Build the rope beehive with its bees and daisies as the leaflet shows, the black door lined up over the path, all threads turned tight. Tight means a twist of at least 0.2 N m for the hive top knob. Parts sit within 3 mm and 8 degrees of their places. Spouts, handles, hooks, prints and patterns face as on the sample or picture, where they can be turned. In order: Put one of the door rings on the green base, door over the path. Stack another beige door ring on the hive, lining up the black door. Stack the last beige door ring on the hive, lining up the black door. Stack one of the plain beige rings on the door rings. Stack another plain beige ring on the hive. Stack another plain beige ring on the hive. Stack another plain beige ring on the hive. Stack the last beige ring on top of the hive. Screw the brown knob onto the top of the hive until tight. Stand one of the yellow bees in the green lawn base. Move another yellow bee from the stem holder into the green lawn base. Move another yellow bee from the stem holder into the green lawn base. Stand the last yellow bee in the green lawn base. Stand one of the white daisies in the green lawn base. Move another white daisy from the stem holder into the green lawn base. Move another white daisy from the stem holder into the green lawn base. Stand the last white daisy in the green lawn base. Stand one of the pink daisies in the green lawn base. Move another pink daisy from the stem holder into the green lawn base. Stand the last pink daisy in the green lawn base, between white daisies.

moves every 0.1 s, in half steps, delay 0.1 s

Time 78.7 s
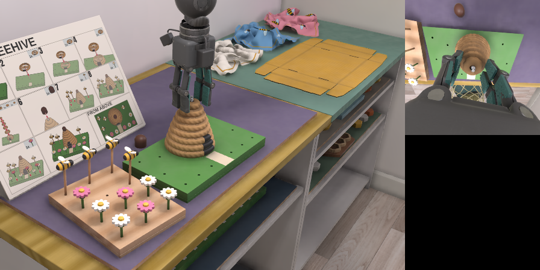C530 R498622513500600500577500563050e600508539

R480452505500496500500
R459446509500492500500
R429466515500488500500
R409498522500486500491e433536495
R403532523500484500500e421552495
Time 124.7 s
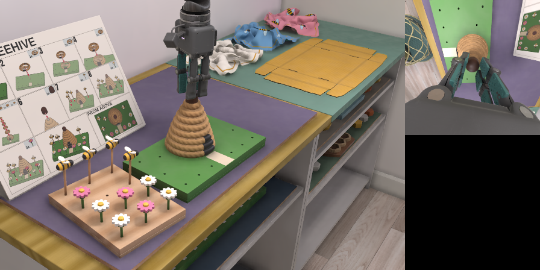C530 R498616513500600500452500588026e582483473

hold
hold
R502508498500512498500e494502494
R502508498500522498500e491504487
R502508498500526500500e488504479
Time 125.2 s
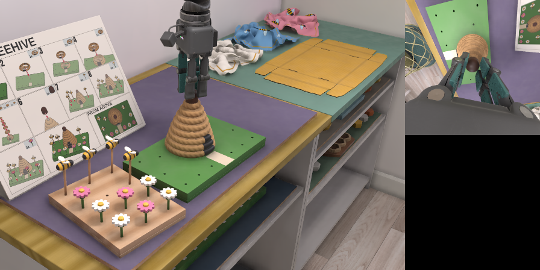C530 R498616513500600500464500593026e582483472

R502508498500526500500e488504479
Re491504487
R502508498500508498500
hold
hold
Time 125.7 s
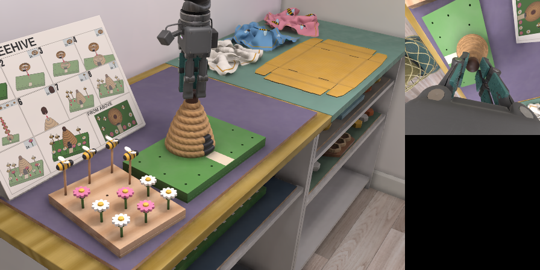C530 R498616513500600500474500596026e581483469

R502508498500512500500
R502508498500520500500
R502508498500524498500
R502508498500524498500
R502508498500518500500
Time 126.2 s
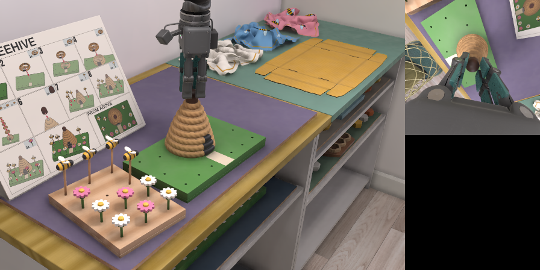C530 R498616513500600500485500599026e579484465

hold
hold
R502504498500502498511
R502502498
R502500498
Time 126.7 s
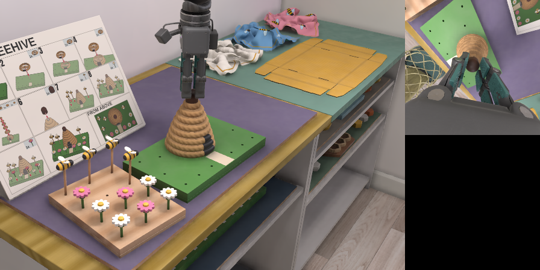C530 R498617513500600500490500599037e579484464

hold
R500498500
hold
hold
hold
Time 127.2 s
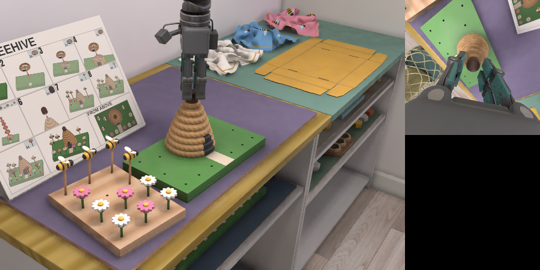C530 R498616513500600500491500600037e579484464

R500488498
R498474496500498500500e514490501
R487462481500482500500
R473460460500464500500
R458474439500452502500
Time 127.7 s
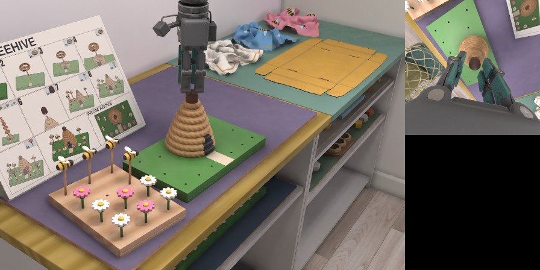C530 R495609509500600500477500597037e582481463

R446492422500442500500
R442504418498440500500e483512511
R442510418498440500500e479516517
R442512418498440502500e473518516
R444518418498440502500e467522512
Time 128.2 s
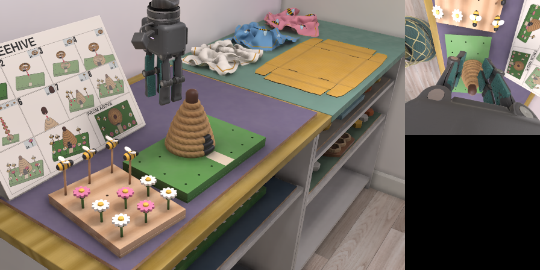C530 R480610487500600500429500571037e577485465

R446528420498440500500e461530515
R449540425498440500500
R458552441498444502500
R471558458498452502500
R486548477498468502500
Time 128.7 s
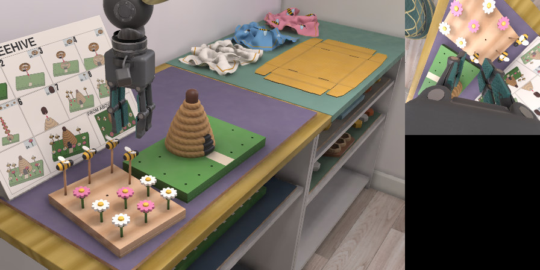C530 R467621470500600499403500525037e565494468

R495532492498482500500
R502514498
hold
hold
R500500500
hold
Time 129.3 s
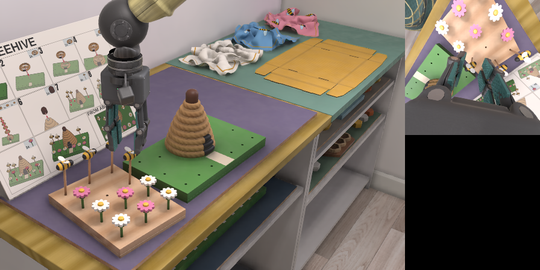C530 R467626469500600498401500517037e563496470

hold
R500508502500500502500
R500520504
R500532504
R500536502
R500532500
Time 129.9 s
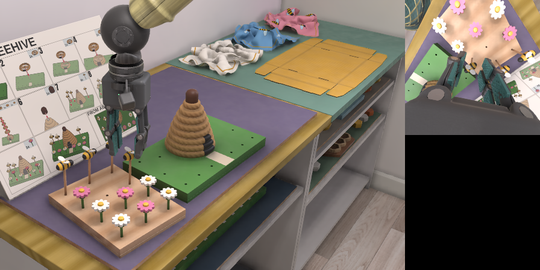C530 R467631469499600498401500517037e561499471

R502524500
hold
R500504500
Re500500506
R500500498500500500477
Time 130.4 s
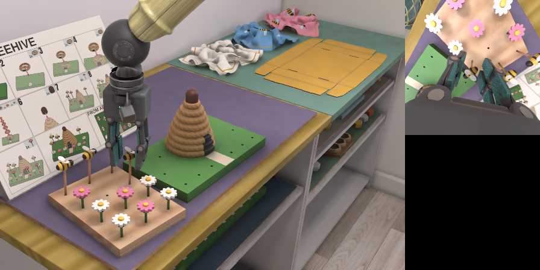C530 R467635469499600498401499517037e559500471

hold
hold
R500498500
hold
hold
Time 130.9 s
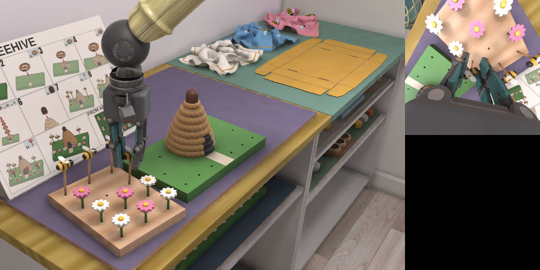C530 R467635469500600498401500517025e559500471

hold
hold
R500484500
R500466504502498502500
R512448521502496500500
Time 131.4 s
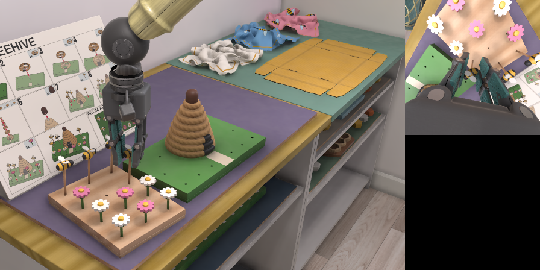C530 R467631470499600499401499516025e561498471

R523442544502494498500
R535452570502494496500e543474547
R546470587502492494500
R547492593502492494500
R542510581502492494500
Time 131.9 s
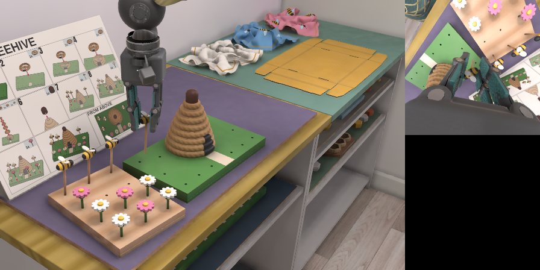C530 R477622488502600500401502510025e572492483

R526526550
R509530519502498498500
R502520504
hold
hold
